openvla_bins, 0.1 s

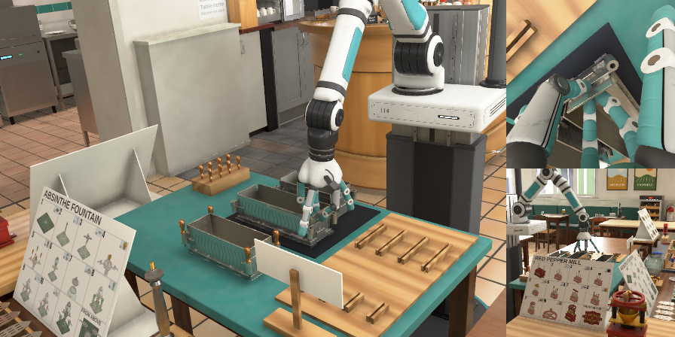R 158 111 1269, 0 92 39, -71 -28 65, 8, tips 0 -13 146, 99 -32 141, 8 9 147, -8 9 146, -91 -30 145. Base. Camera 1497, -9 -93 -37

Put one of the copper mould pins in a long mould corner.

128 128 128 128 128 128 21 128 130 129 130 128 127 127 127 128 129 127 129 125 127 125 128 128 128
